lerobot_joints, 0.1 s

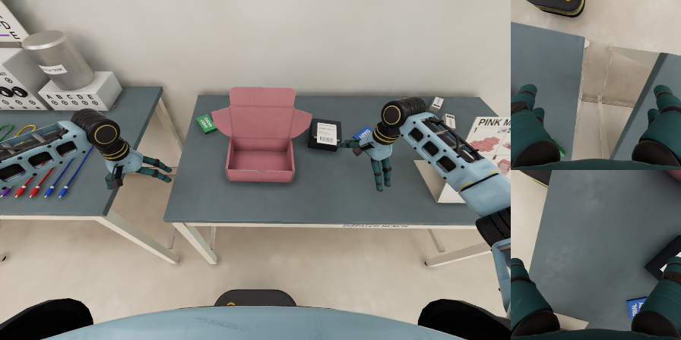R joints 46 50 -46 81 65 -91 -6, 520 -345 921, 0 4 -100, 90 44 2, 112, tips 19 -95 112, 19 94 113, -19 94 113, -19 -92 115. L joints 71 70 -86 101 78 -77 -47, 460 353 932, 3 3 -100, -16 99 2, 112, tips 19 82 121, 19 -83 120, -19 -82 121, -19 83 120. Torso joints 774. Base. Head 0 55. Camera 126 0 1463, 57 0 -82, 0 -100 0
{"right_j1.pos": 46.0, "right_j2.pos": 50.0, "right_j3.pos": -46.3, "right_j4.pos": 81.0, "right_j5.pos": 64.7, "right_j6.pos": -91.3, "right_j7.pos": -6.1, "right_grip.pos": 100, "right_thumb_x.pos": 18.6, "right_thumb_y.pos": -95.0, "right_thumb_z.pos": 112.2, "right_index_x.pos": 18.6, "right_index_y.pos": 94.3, "right_index_z.pos": 112.9, "right_middle_x.pos": -18.6, "right_middle_y.pos": 94.3, "right_middle_z.pos": 113.1, "right_ring_x.pos": -18.6, "right_ring_y.pos": -92.1, "right_ring_z.pos": 114.7, "left_j1.pos": 70.8, "left_j2.pos": 69.5, "left_j3.pos": -86.2, "left_j4.pos": 101.4, "left_j5.pos": 78.0, "left_j6.pos": -76.8, "left_j7.pos": -47.5, "left_grip.pos": 100, "left_thumb_x.pos": 18.7, "left_thumb_y.pos": 82.2, "left_thumb_z.pos": 120.7, "left_index_x.pos": 18.6, "left_index_y.pos": -83.0, "left_index_z.pos": 120.3, "left_middle_x.pos": -18.6, "left_middle_y.pos": -82.4, "left_middle_z.pos": 120.6, "left_ring_x.pos": -18.6, "left_ring_y.pos": 83.4, "left_ring_z.pos": 120.1, "t1.pos": 774.0, "forward.pos": 0.0, "left.pos": 0.0, "turn_left.pos": 0.0, "pan.pos": 0.1, "tilt.pos": 55.0}

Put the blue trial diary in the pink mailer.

{"right_j1.pos": 45.6, "right_j2.pos": 56.5, "right_j3.pos": -45.6, "right_j4.pos": 77.5, "right_j5.pos": 66.5, "right_j6.pos": -89.4, "right_j7.pos": -26.1, "right_grip.pos": 100, "right_thumb_x.pos": 18.6, "right_thumb_y.pos": -95.1, "right_thumb_z.pos": 112.2, "right_index_x.pos": 18.6, "right_index_y.pos": 94.6, "right_index_z.pos": 112.5, "right_middle_x.pos": -18.6, "right_middle_y.pos": 94.4, "right_middle_z.pos": 113.1, "right_ring_x.pos": -18.6, "right_ring_y.pos": -94.3, "right_ring_z.pos": 112.2, "left_j1.pos": 70.8, "left_j2.pos": 69.5, "left_j3.pos": -86.2, "left_j4.pos": 101.4, "left_j5.pos": 77.9, "left_j6.pos": -76.8, "left_j7.pos": -47.5, "left_grip.pos": 100, "left_thumb_x.pos": 18.8, "left_thumb_y.pos": 83.6, "left_thumb_z.pos": 120.5, "left_index_x.pos": 18.6, "left_index_y.pos": -83.4, "left_index_z.pos": 120.1, "left_middle_x.pos": -18.6, "left_middle_y.pos": -83.3, "left_middle_z.pos": 120.8, "left_ring_x.pos": -18.6, "left_ring_y.pos": 83.9, "left_ring_z.pos": 120.3, "t1.pos": 774.0, "forward.pos": -0.1, "left.pos": 0.0, "turn_left.pos": 0.0, "pan.pos": 0.2, "tilt.pos": 54.9}
